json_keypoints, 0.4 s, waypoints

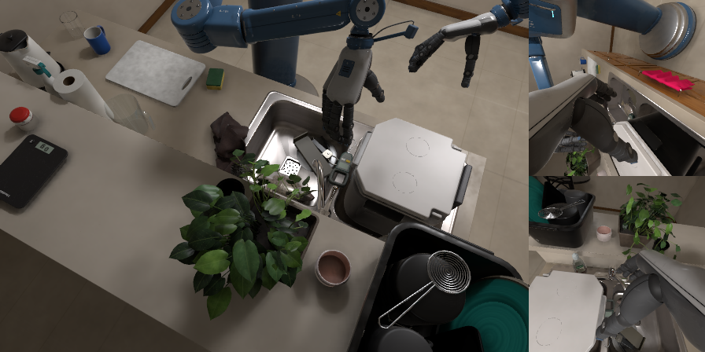R 847 -93 501, 28 34 -90, 49 -86 -17, 136, tips 21 -16 175, 30 149 177, 6 149 178, -18 150 173, -39 147 146. L 737 256 433, 49 -46 -74, 82 53 21, 136, tips 21 15 175, 30 -148 177, 5 -149 178, -18 -149 172, -39 -143 148. Camera 1258 -505 1242, -41 12 -91, 32 95 -2
{"right": {"points": [814.3, -133.6, 608.9, 809.1, -26.2, 514.3, 885.6, -159.8, 487.5], "thumb": [21.3, -15.7, 175.1], "index": [29.6, 148.5, 176.8], "middle": [5.5, 149.3, 178.3], "ring": [-18.2, 150.0, 172.8], "little": [-39.4, 147.0, 145.8]}, "left": {"points": [678.8, 311.3, 521.7, 801.6, 296.9, 449.4, 673.1, 214.3, 416.5], "thumb": [21.3, 15.1, 174.9], "index": [30.4, -148.3, 176.9], "middle": [5.2, -149.2, 178.1], "ring": [-18.3, -149.1, 172.5], "little": [-38.9, -143.5, 147.7]}}

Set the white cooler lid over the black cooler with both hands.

{"right": {"points": [816.9, -132.3, 607.9, 810.5, -25.6, 512.8, 886.8, -158.7, 486.0], "thumb": [21.6, -16.0, 175.5], "index": [29.8, 148.2, 177.0], "middle": [5.5, 149.3, 178.4], "ring": [-18.2, 149.5, 172.9], "little": [-39.5, 146.5, 146.2]}, "left": {"points": [680.7, 311.9, 520.7, 803.3, 297.3, 448.2, 674.6, 214.8, 415.7], "thumb": [21.2, 16.0, 175.7], "index": [30.3, -148.5, 177.4], "middle": [5.2, -149.7, 178.1], "ring": [-18.2, -149.5, 172.4], "little": [-39.6, -147.0, 145.6]}}
